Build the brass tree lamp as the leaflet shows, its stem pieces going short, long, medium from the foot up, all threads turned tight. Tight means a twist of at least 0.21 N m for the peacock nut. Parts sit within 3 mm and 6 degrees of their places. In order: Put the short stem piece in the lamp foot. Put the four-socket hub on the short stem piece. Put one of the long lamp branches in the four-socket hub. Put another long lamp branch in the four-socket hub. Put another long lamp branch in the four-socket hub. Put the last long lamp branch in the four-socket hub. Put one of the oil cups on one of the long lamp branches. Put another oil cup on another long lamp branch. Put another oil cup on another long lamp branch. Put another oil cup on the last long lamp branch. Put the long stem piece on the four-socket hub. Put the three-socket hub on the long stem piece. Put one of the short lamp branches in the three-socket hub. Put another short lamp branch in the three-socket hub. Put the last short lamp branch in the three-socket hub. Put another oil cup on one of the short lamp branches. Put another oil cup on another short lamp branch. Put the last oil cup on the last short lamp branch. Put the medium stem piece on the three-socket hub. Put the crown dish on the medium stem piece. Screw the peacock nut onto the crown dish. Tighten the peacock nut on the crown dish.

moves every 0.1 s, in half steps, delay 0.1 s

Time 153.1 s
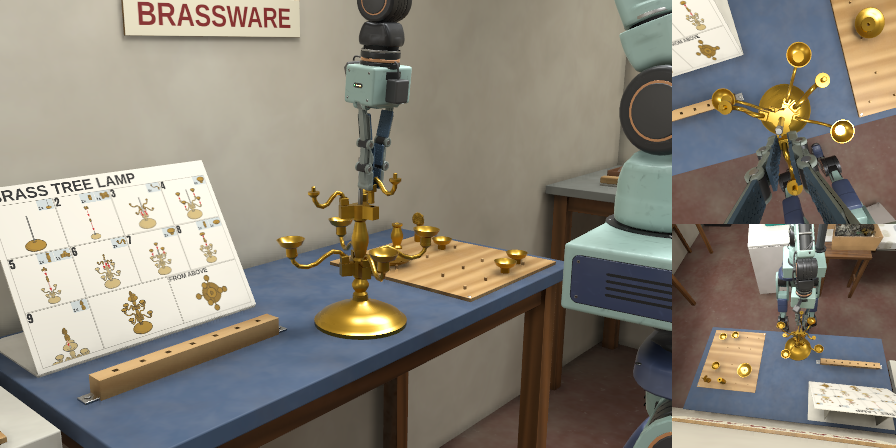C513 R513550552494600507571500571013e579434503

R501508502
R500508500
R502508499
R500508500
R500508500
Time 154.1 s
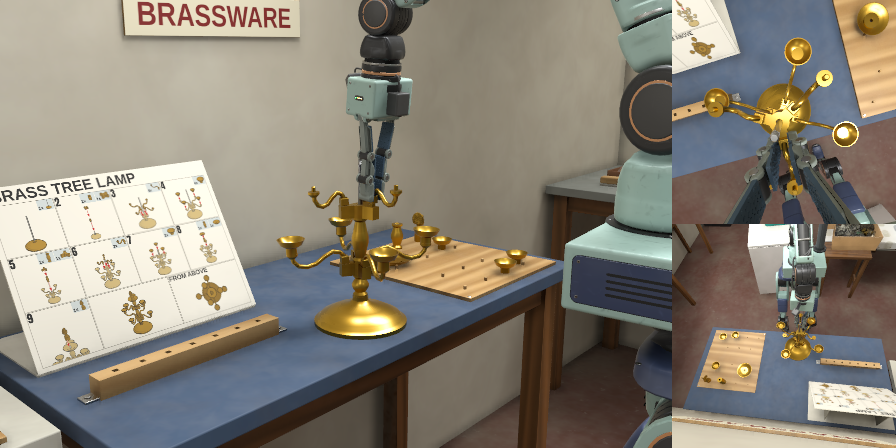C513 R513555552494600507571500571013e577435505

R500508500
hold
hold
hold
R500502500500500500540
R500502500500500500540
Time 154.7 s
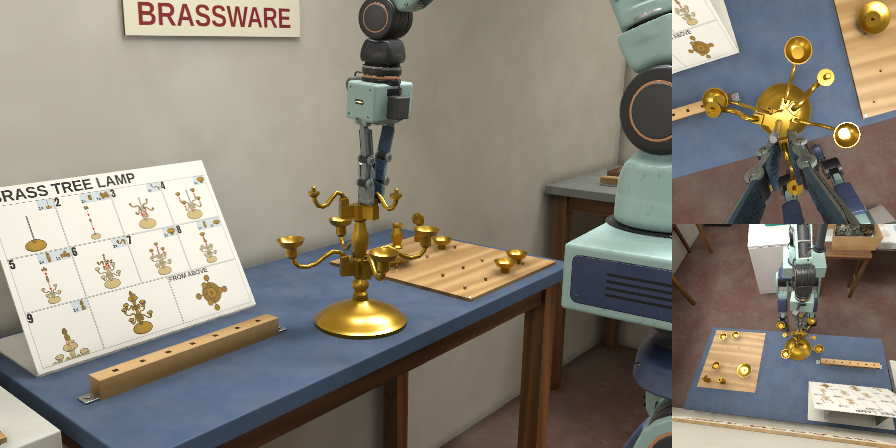C513 R513556552493600507571500571013e577435505

R500502500499500498540
R500500500499500498538
R498498501500500500500
hold
R500500500
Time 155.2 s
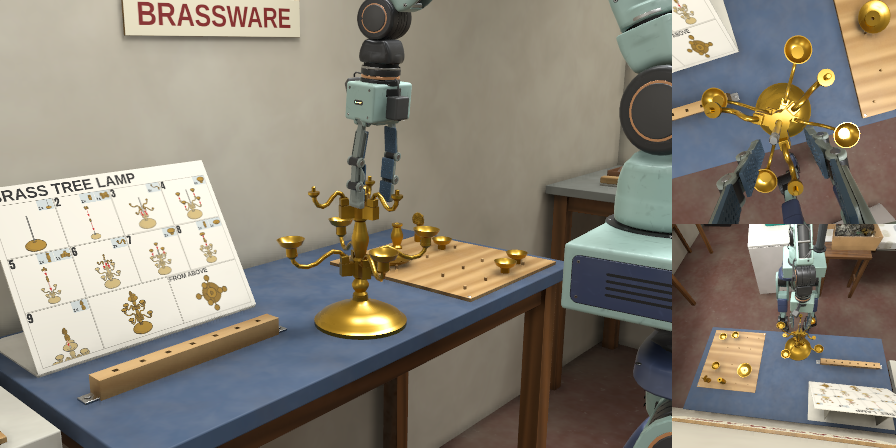C513 R513556552494600507571500571060e576435505

hold
R502486499
R503462497
R514452504
R533462519500498500500
R555478538498496499500
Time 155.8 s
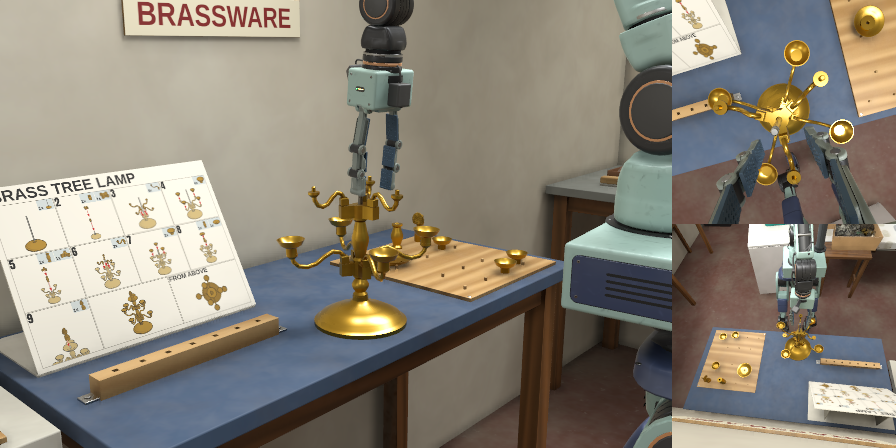C513 R514550552494600507571500571060e579433502

R572492552498494499500
R583504563498494499500
R585512569499494498500
R586520572499494498500
R584526571499494498500
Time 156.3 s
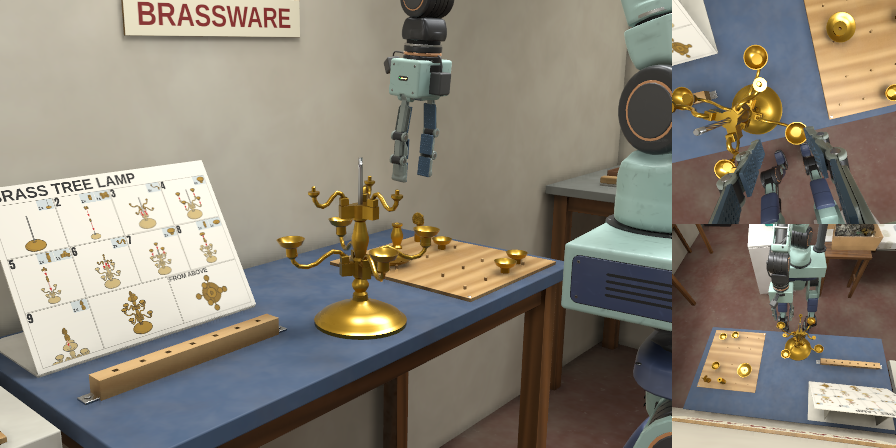C513 R534548566494600505567500574060e586432504

R582532574499494496500
R576538573499492496500
R577546575499492496500
R572548573499492498500
R570552573499492498500
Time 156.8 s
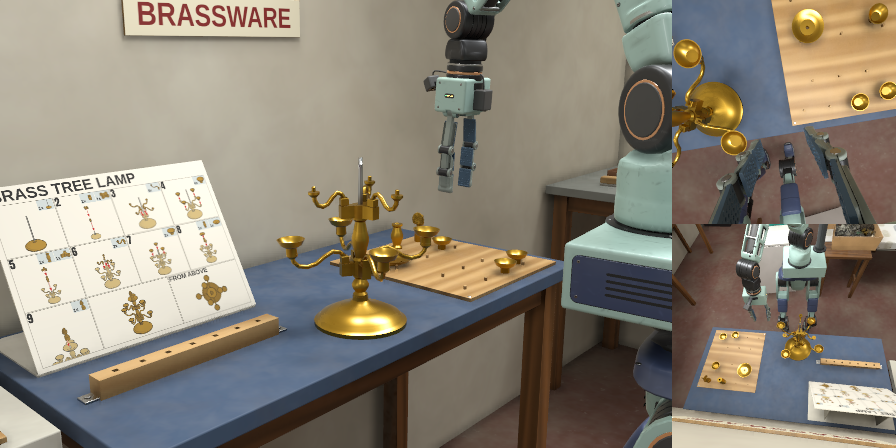C513 R555557585496600502562501578060e590437517

R566558574499492498500
R563562571499492498500
R558566568501492498500e522554567
R555570567501492498500e522560567
R551574566501492496500e519566565
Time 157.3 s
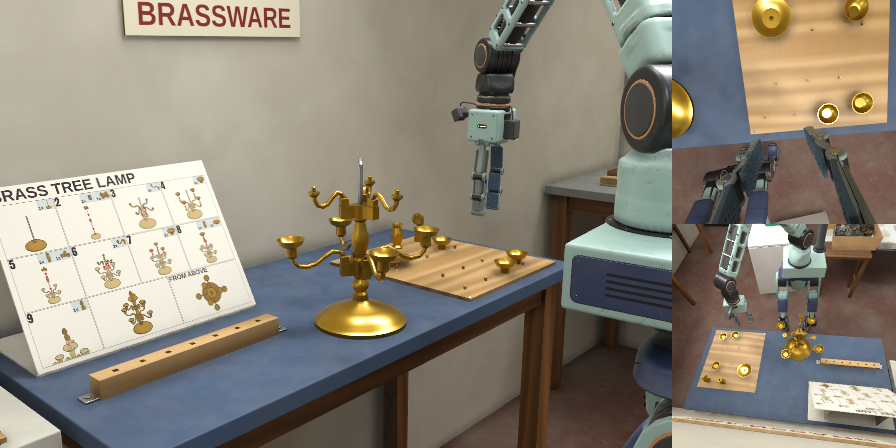C513 R575576606497600500555501584060e596453540

R548576563499492496500e516570562
R542576556499490498500
R534568544501492498500
R523552529501494498500
R513530515
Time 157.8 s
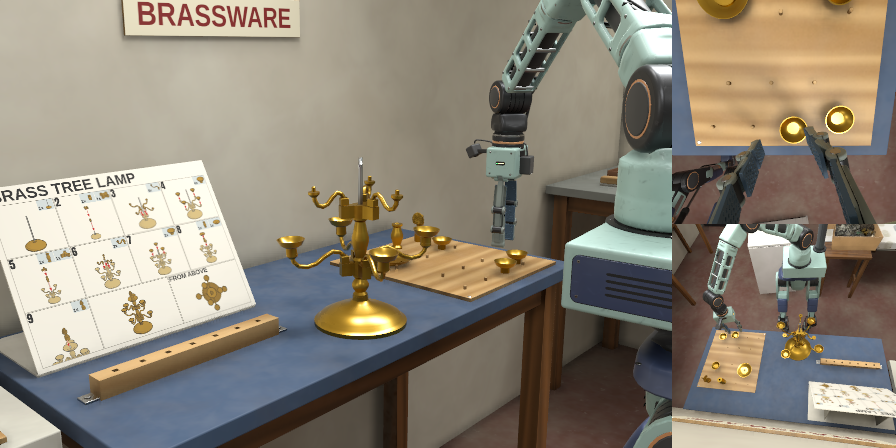C513 R587595620500600498548502588060e600471554

R506512507
hold
hold
hold
hold
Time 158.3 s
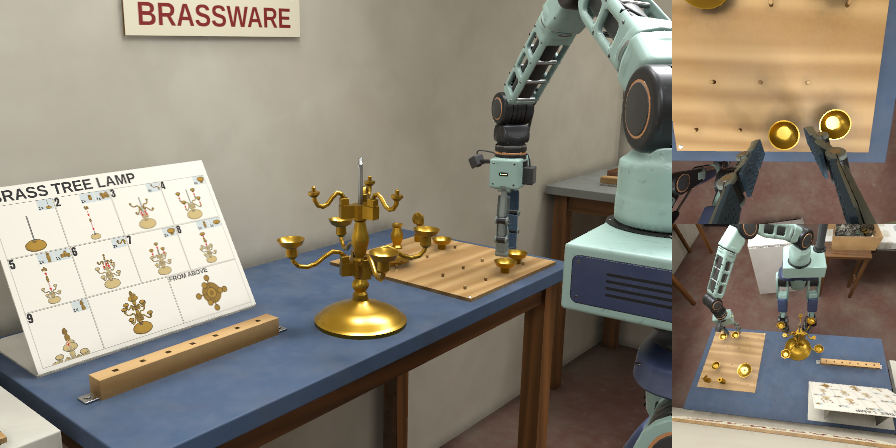C513 R588598622500600499548501588060e600472554

R500518500
R500534500
R498540501
R499530502502500501500
R500516500
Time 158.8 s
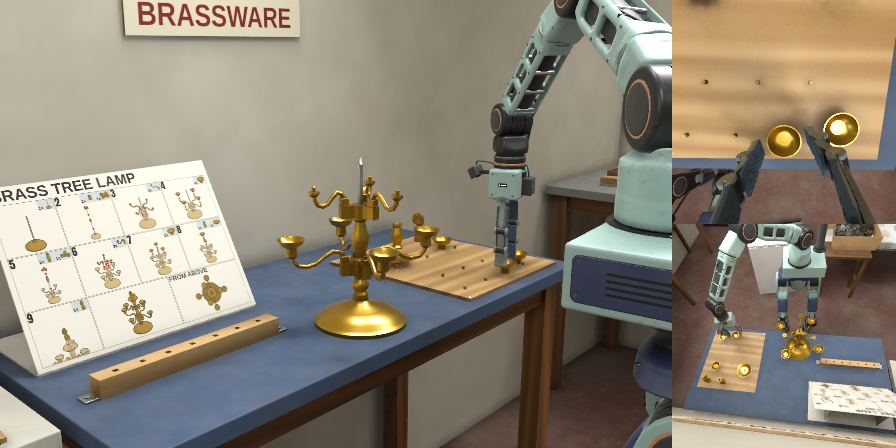C513 R588604622500600499548501588060e600476556

hold
R500500500
hold
R500500500500500500474
hold
hold
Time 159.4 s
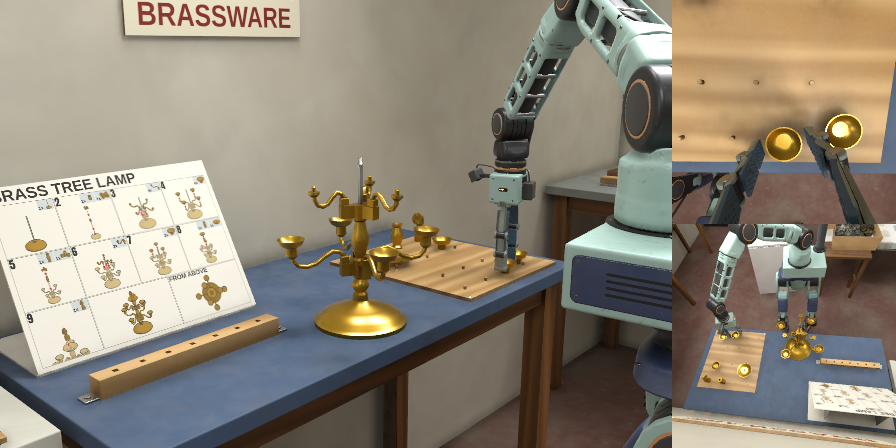C513 R588606622500600500548500588059e600477557

hold
hold
hold
hold
R500490500
R498480499
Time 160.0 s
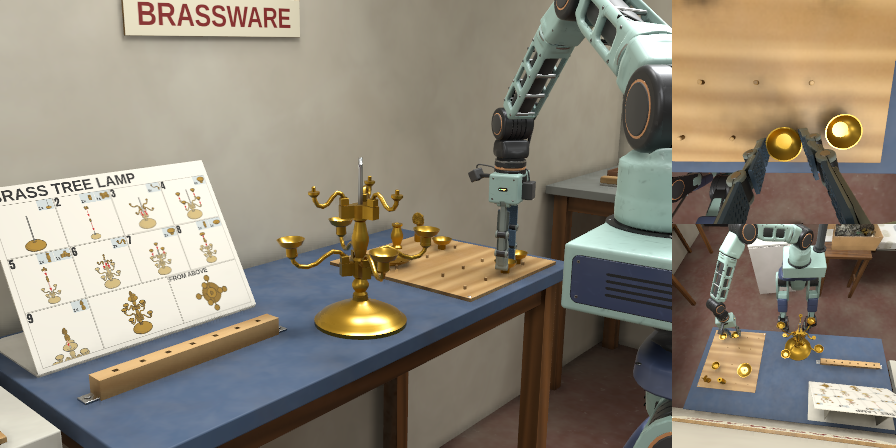C513 R588606622500600500548500588044e600477556

R492472494
R484466488
R471454479499500498500
R460444472
R447432462
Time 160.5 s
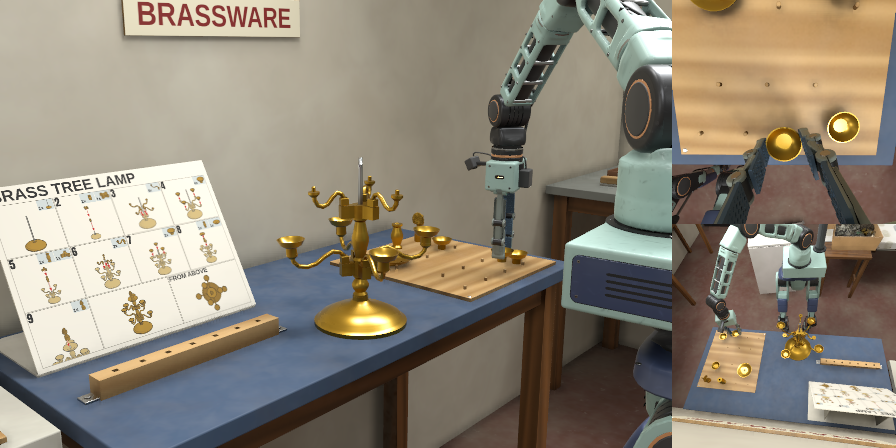C513 R585597619500600500548500588044e598470553

R436422454
R431420450
R426420449
R426422449499500498500
R424424449
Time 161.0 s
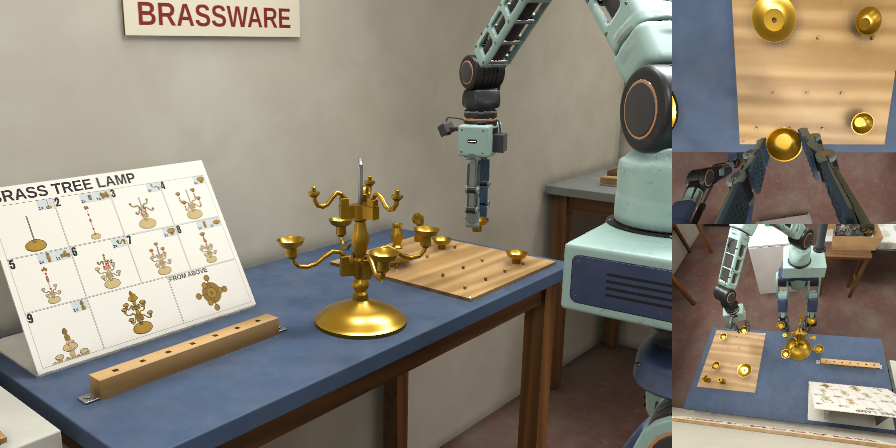C513 R567577608501600500548500588044e590454540

R422428448
R422432448
R420434449
R416434448
R413440447499498498500
